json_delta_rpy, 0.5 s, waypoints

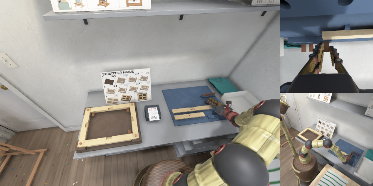R 631 -435 858, 92 12 -38, -13 99 1, 19. Base. Camera 55 185 1616, 66 0 -75, -1 -100 0

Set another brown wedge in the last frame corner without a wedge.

{"arm": {"position": {"x": -5.3, "y": 18.4, "z": 73.0}, "rotation": {"roll": -3.0, "pitch": 1.1, "yaw": 3.3}, "grip": 0.00}, "base": {"forward": 0.1, "left": 0.0, "turn_left": 0.0}}
